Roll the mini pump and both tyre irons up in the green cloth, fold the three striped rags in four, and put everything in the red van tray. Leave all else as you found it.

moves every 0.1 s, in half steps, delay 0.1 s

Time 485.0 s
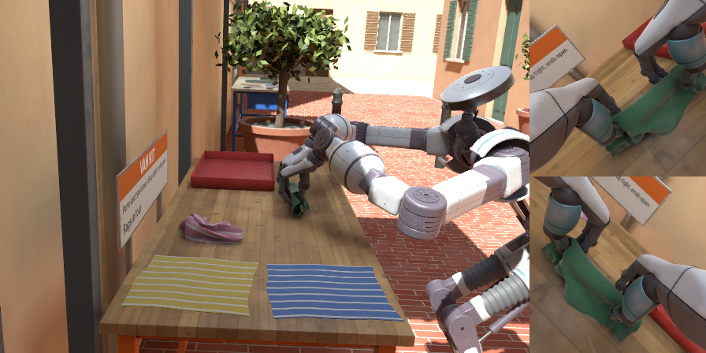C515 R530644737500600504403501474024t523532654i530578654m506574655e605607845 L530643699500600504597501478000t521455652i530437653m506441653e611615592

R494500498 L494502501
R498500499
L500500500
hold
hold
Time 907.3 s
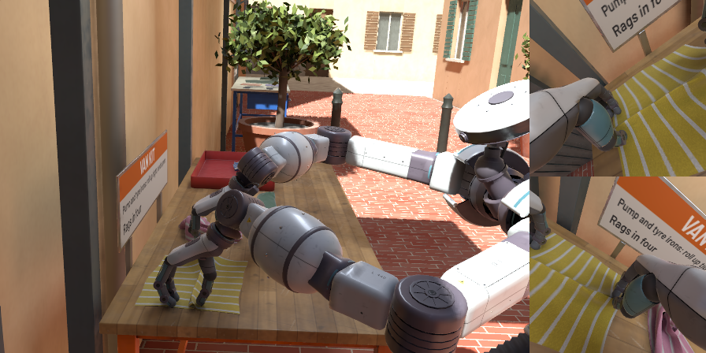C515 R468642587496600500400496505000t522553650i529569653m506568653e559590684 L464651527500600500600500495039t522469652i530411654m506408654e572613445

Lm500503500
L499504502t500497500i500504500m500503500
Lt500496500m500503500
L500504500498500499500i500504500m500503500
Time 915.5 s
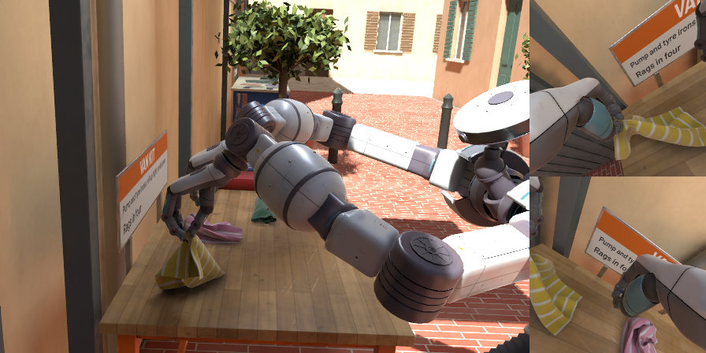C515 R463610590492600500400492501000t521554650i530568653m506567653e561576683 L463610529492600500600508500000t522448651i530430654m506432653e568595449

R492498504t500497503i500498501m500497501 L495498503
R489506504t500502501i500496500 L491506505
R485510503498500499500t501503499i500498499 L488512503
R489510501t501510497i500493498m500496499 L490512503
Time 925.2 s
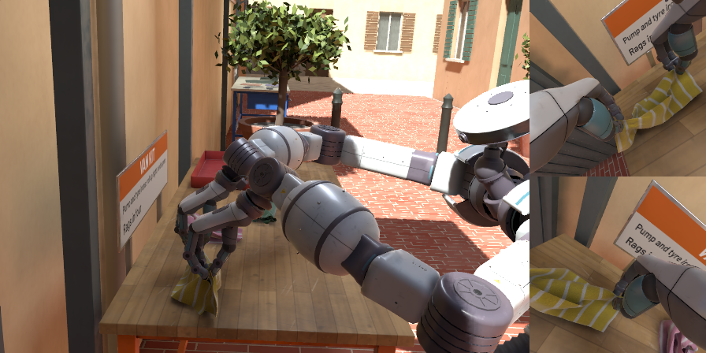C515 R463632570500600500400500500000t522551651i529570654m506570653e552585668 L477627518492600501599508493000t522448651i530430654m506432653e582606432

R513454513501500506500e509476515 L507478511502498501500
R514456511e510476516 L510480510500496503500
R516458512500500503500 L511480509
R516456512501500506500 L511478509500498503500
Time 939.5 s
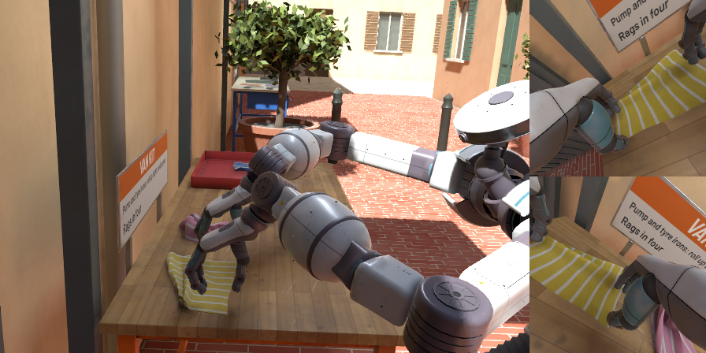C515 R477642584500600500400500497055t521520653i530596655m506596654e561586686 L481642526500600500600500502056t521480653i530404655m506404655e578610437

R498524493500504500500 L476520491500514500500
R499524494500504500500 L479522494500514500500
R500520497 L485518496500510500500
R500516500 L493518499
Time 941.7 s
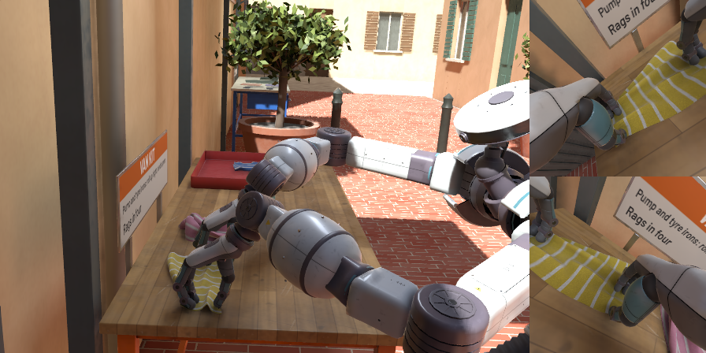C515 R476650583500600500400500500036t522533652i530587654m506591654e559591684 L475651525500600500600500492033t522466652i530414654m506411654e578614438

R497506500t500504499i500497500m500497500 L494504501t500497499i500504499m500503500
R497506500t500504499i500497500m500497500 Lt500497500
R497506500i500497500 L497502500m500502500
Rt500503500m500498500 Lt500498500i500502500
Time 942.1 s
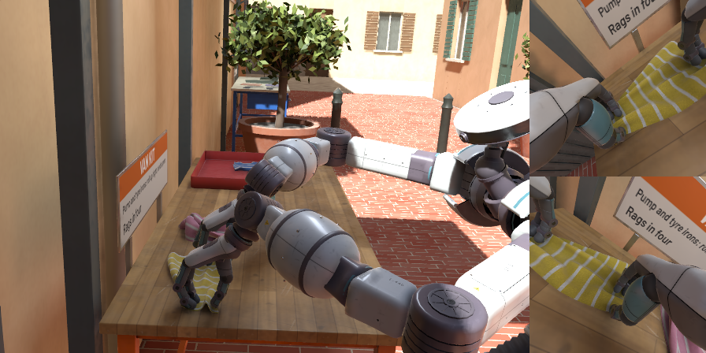C515 R475650583500600500400500500028t522537652i530584654m506587654e559591684 L474651525500600500600500492026t522462652i530418653m506415653e577614438

Ri500498500m500498500 Li500502500m500502500
Rt500503500i500498499 Lt500498499i500502500
Ri500497500m500498500 Lt500498500i500502500m500502500
Rt500503500i500498500
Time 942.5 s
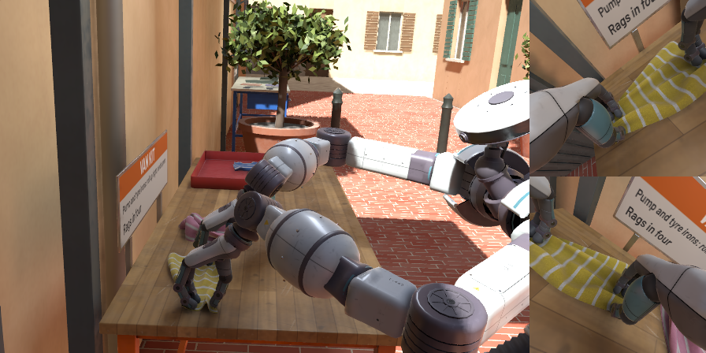C515 R475650583500600500400500500023t522539652i530581653m506585653e559591684 L474651525500600500600500492022t522460651i530419653m506417653e577614438

Ri500498500m500498500 Lt500498500i500502500
Rt500502500i500498500 Li500502500m500501500
Rt500502499m500498500 Lt500498500i500502500
Rt500503499i500498499m500498500 Li500502500m500502500
R498504499t500502500 Lt500498500
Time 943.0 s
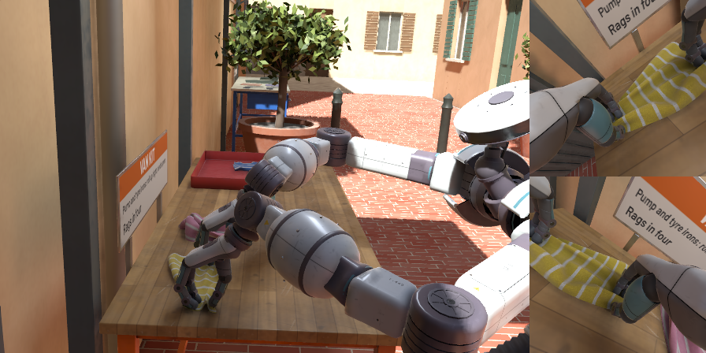C515 R475650583500600500400500500018t522542651i530578654m506582653e559591684 L474651525500600500600500492017t523458652i530422654m506419653e577614438

Li500502500
Ri500499500 Lt499498500i500502500m500502501
R500504500t500501500m500499500 Lt499498499i500503499m500502500
Rt500504499i500497500m500498500 Lt500495499i500504499m500503500
Rt500505499i500497500m500498500 Lt500495499i500504499
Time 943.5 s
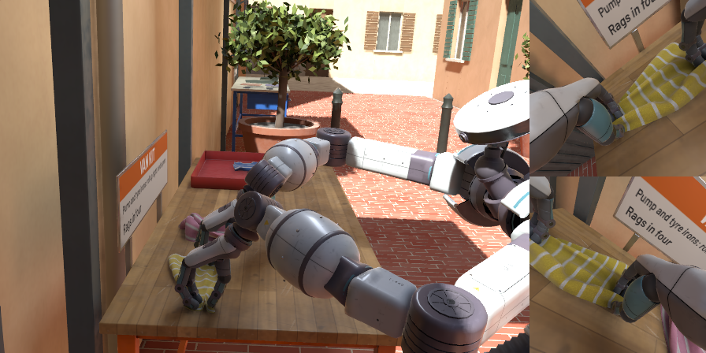C515 R475650583500600500400500500014t522544651i530577653m506580653e559591684 L474651525500600500600500492012t522455651i530425653m506422654e577614438

R498504499i500497500m500498500 L497502500502502501500
Rt500503499m500498500 Lt500497500i500503500m500502500
R498504499500500503500i500498499m500498500 L498502499500500503500
Rt500502500i500498500 L497502500t500497500i500503500m500502500
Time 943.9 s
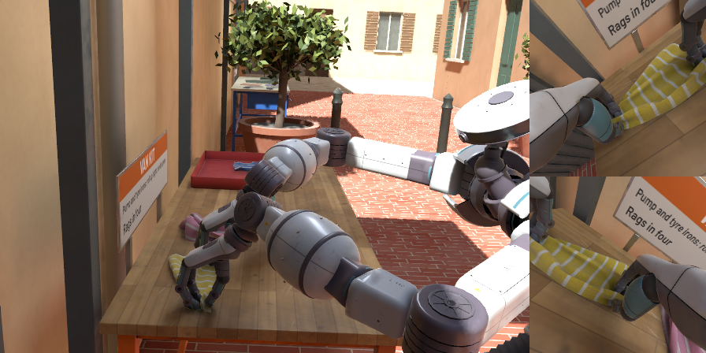C515 R475651583499600500400499500006t522549650i530573653m506577653e559591684 L473651525499600500600501491004t522450651i530428653m506424653e578614438

Lt500497499i500503499m500503499
R497504500499500502500i500499500m500499500e500496500 Lt500496499
R497504500500500503500t500502500i500498500 L497502500500500503500i500503500e502496497
Rm500499501 L497502500
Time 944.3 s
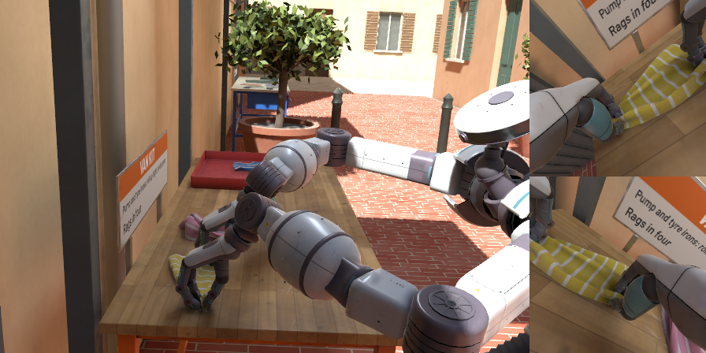C515 R475651583497600500400497500003t522550650i530572653m506576653e559590684 L473651525498600500600502492001t522449651i530429653m506427653e578614438

Rt500502500i500498500m500499501 Li500504499m500501500
R497504500499500502500t500503499i500497499m500498500 L497504500500500503500t500496499m500502501
Li500504499m500502500
Ri500497499m500498500 Lt500495499
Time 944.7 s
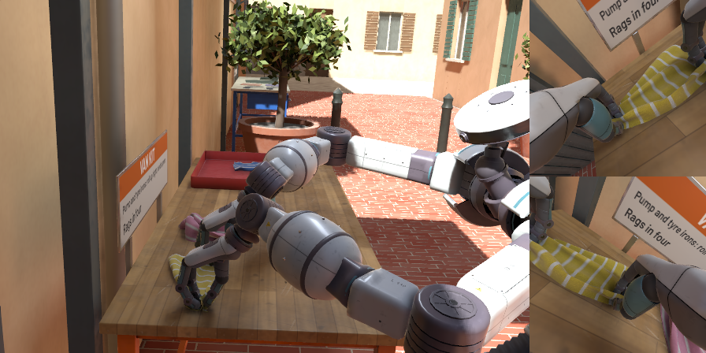C515 R474651583496600500400496500001t522551650i530571653m506574653e559591684 L473651525496600501600504491001t522450651i530430653m506428654e578614437

R498506499502500501500 Li500505499
Lm500502499
Lt501494498m500502500
Li499505498
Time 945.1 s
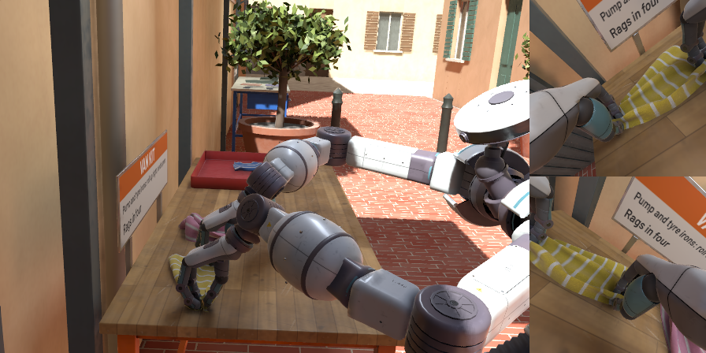C515 R474651583496600500400496500000t522551651i530571653m506573653e559591684 L473651525495600501600505491000t522449652i529430654m506430654e578614437

Rt500504499i500496499 Lt500493498i499506498
Rt501508498i500494498m500498499 Lt501488496i499509497m500504499
Rt501509497i500493498
Rt501509497m500497499 Li500510496m500504498
Rt501509497 Lt501487495
Ri499492497
Rt501510497
Rm500497499
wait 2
R497504500i500491497
hold
R497500500 L497500500
R497496500 L497494500
R497490500 L497488500
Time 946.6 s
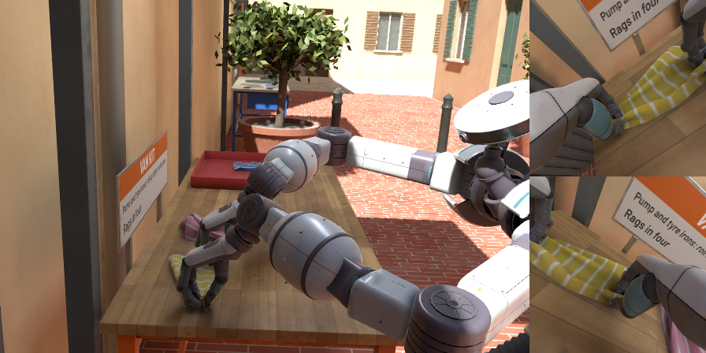C515 R474650583496600500400496500000t522552651i529571654m506572653e559590684 L473651525496600501600504491000t522449652i530429654m506430653e578614438

R500484500 L498484499
R500480500 L500480500
R497480500 L500478500
R497478500 L497478500
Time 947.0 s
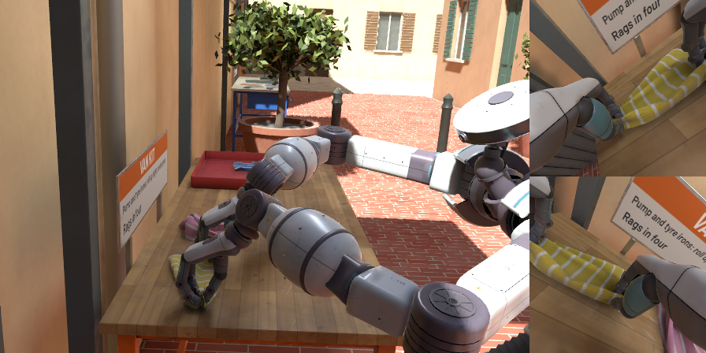C515 R474647583495600500400495500000t522552651i529571654m506572653e559589684 L472647525495600501600505491000t522449651i530429654m506431653e578612438

R497478500 L496478502
R496474502 L496474502
R496470502500500503500e501482498 L497470500499498502500
R494464501e503478500 L497466500500496503500e496480502
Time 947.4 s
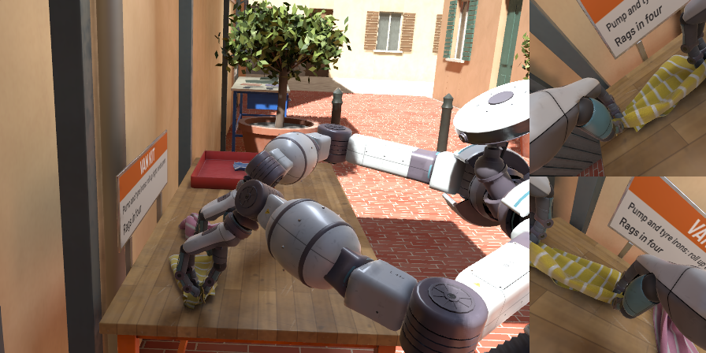C515 R473642583495600500400495500000t522552651i529571654m506572653e560586684 L471641526495600501600505492000t522449651i530429654m506431653e576610439

R492460501500500503500e503480500 L494460501500498503500
R489454501499500504500e503482500 L492452501499498504500
R488450503e501480496 L490450503499496504500
R488448503500500503500e502476497 L490448503500496503500
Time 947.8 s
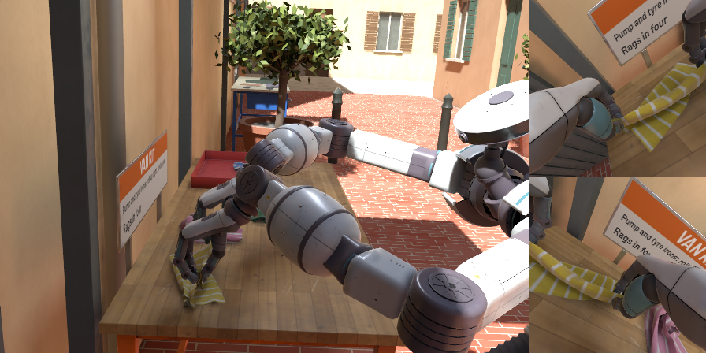C515 R471632583493600500400493500000t522552651i529571654m506572653e560582684 L470632526493600500600507494000t522449651i530429654m506431653e575605440

R489448501500500503500e502478497 L492448501500498503500
R492448501499500504500e501478498 L494446501500498503500
R496448502e504478498 L496448502500496503500
R500452503501500506500e506480502 L500452503501498506500
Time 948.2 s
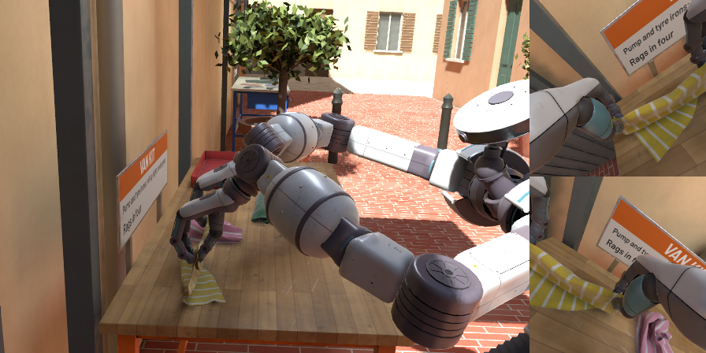C515 R469621584490600500400490500000t522552651i529571654m506572653e561577683 L468621526491600500599509496000t522449651i530429654m506431653e573601442

R502452501501500508500e506480502 L503452502501498508500
R506456502501500508500e509480507 L507454501501498508500
R509456502499500507500 L510454500498498509500
R513456503499500507500 L514458501498498509500
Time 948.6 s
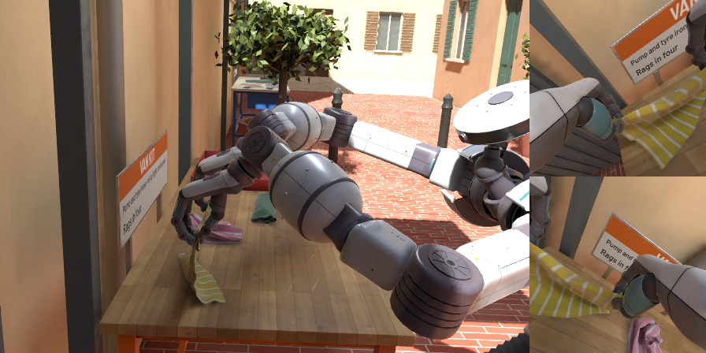C515 R469610584485599500401485500000t522552651i529571654m506572653e562573684 L469610527485599501599515498000t522449651i530429654m506431653e574597441

R514456501501500508500 L516456502501500508500
R517456501501500508500 L519456502501500508500
R520456503499500507500e514476511 L521456499499498507500
R523456503499500507500 L524458501499498507500
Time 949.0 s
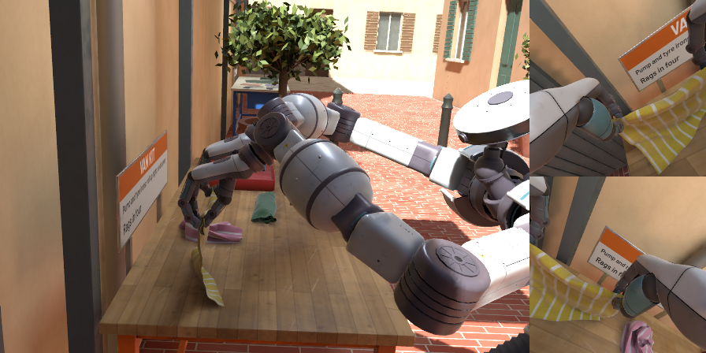C515 R472601584479598500402479500000t522552651i529571654m506572653e565569686 L472600527478598500598522499000t522449651i530429654m506431653e575594440

R526456503501500508500 L528456504501498508500
R529458502501500508500 L529458502501500508500e513482487
R529460502499500507500 L530458501499500507500e514476488
R527466501499500507500 L527464501499498507500t501488496e509486492
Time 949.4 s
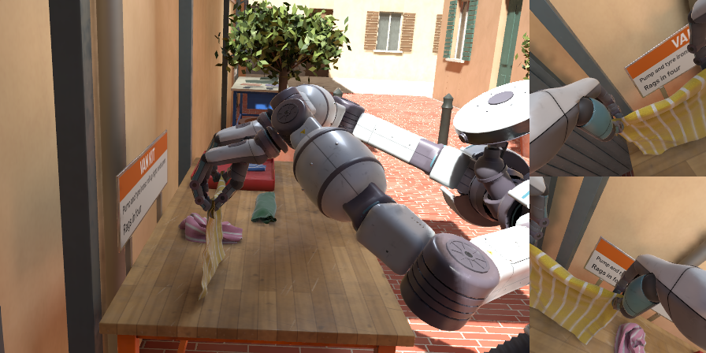C515 R478591585473596500404473500000t522552651i529571654m506572653e568565689 L478591527472596500596528500000t522449651i530429654m506431653e578591437

R522470502501500506500 L522470502e507488495
R512492501 L513492500499500502500
R500492500499500502500 L502494501
hold
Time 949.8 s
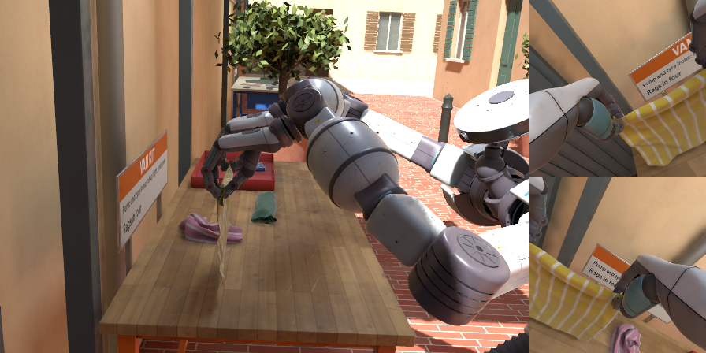C515 R482586586469595500405469500000t522552651i529571654m506572653e570563690 L482586527469595500595531500000t522449652i530429654m506431653e579589436

hold
hold
hold
L501498498
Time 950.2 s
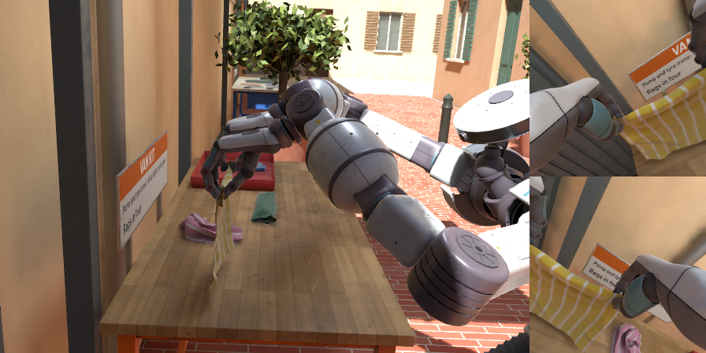C515 R482586586469595500405469500000t522552651i529571654m506572653e570563691 L482586527469595500595531500000t522449652i530429654m506431653e579589436

R501500498
hold
L502500501
hold
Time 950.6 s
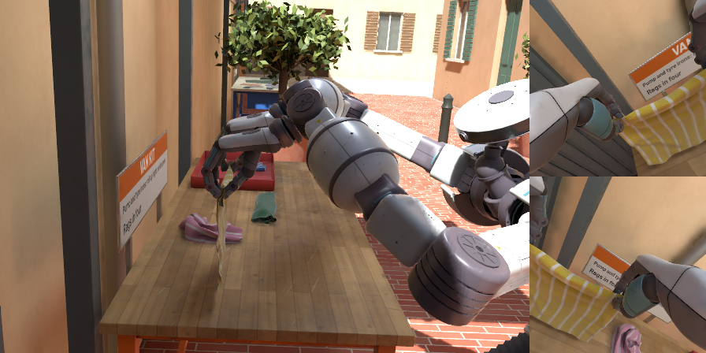C515 R482586585469595500405469500000t522552651i529571654m506572653e569563690 L482586527469595500595531500000t522449652i530429654m506431653e579589436

hold
hold
hold
hold
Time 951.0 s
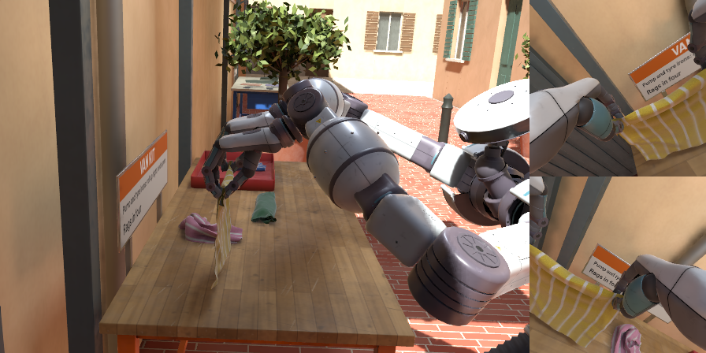C515 R482586585469595500405469500000t522552651i529571654m506572653e569563690 L482586527469595500595531500000t522449652i530429654m506431653e579589436

hold
hold
hold
hold
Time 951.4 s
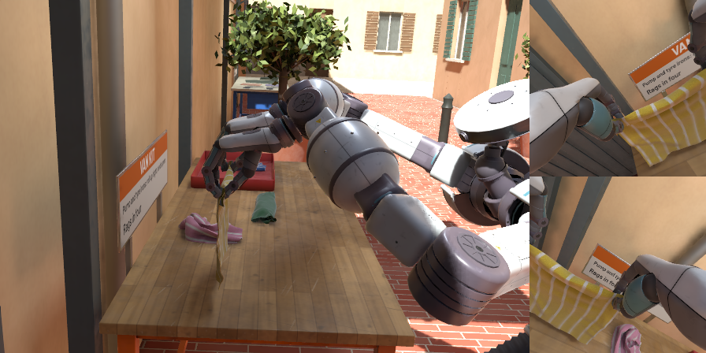C515 R482586585469595500405469500000t522552651i529571654m506572653e569563690 L482586527469595500595531500000t522449652i530429654m506431653e579589436

hold
hold
hold
hold
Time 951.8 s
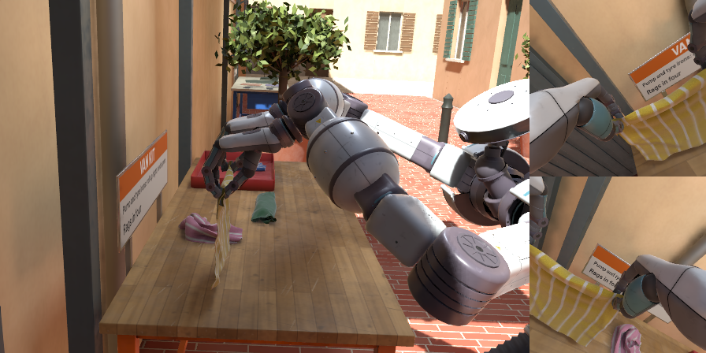C515 R482586585469595500405469500000t522552651i529571654m506572653e569563690 L482586527469595500595531500000t522449652i530429654m506431653e579589436

hold
hold
hold
hold
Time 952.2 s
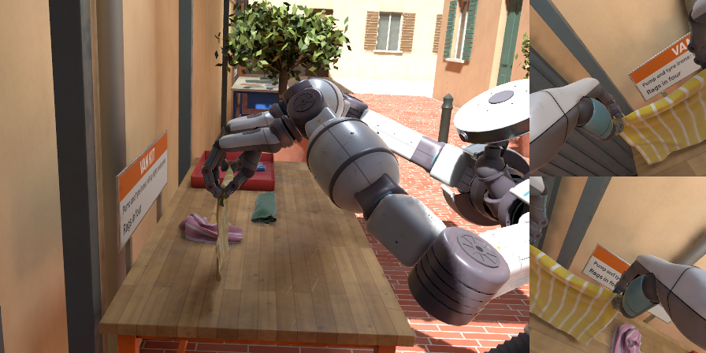C515 R482586585469595500405469500000t522552651i529571654m506572653e569563690 L482586527469595500595531500000t522449652i530429654m506431653e579589436

hold
hold
hold
hold
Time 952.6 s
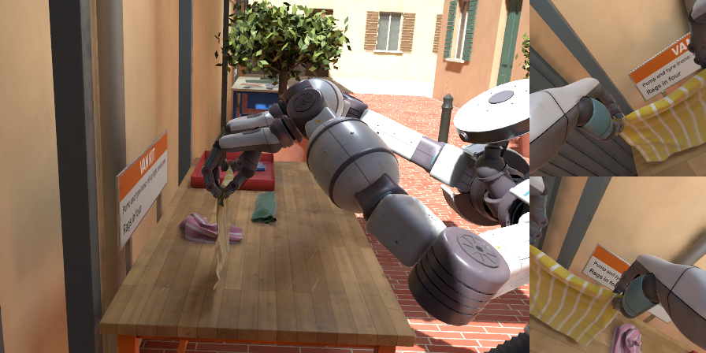C515 R482586585469595500405469500000t522552651i529571654m506572653e569563690 L482586527469595500595531500000t522449652i530429654m506431653e579589436

hold
hold
hold
hold
hold
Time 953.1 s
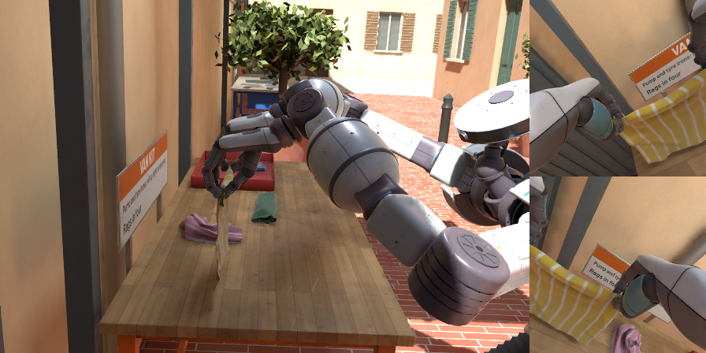C515 R482586585469595500405469500000t522552651i529571654m506572653e569563690 L482586527469595500595531500000t522449652i530429654m506431653e579589436

R516500502500500503500 L514500501500500503500
R533500506501500506500 L532500505501500506500
R551500510501500508500 L551500507501500508500
R561502513500500510500e527498534 L562500508500500513500
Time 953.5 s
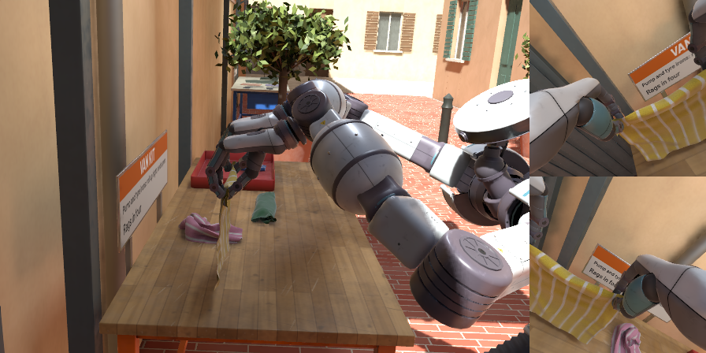C515 R486586586466594500406466500000t522552651i529571654m506572653e572564694 L487586528466594500594534500000t522449652i530429654m506431653e582590434

R563504511500500513500 L564504509500500513500e527502475
R558506510500500513500 L558506507499500512500
R548506507500500513500 L549506506499500512500
R542510505500500510500 L540510504500500510500
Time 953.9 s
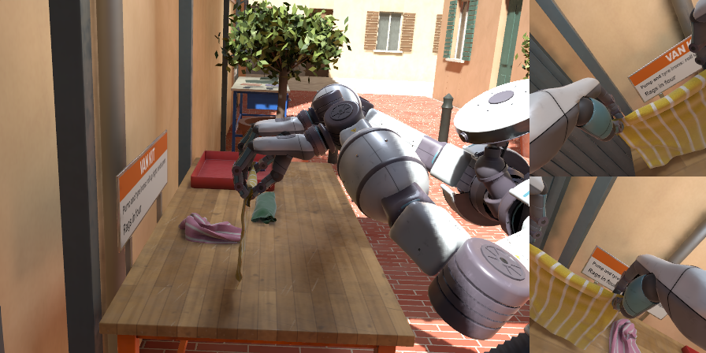C515 R499587589457590500410457500000t522552651i529571654m506572653e577564701 L500587530457590500590543500000t522449652i530429654m506431653e587592428

R536510503501500506500 L534512502501500508500
R532512502502500504500 L531512499
R528514499500500503500 L528512499500500503500
R524516499500500503500e505500507 L524516501
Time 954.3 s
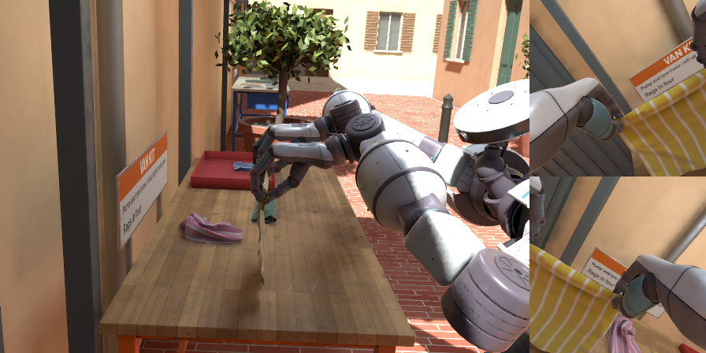C515 R507589589452587500413452500000t522552651i529571654m506572653e578566703 L507589530451587500587549500000t522449651i530429654m506431653e590594425

R516518500 L517518501499500502500e510504490
R508516499 L507518501e507502495
R500518500 L497516500501500498500e504506495
R490520500500500497500 L490520500501500496500e499504502
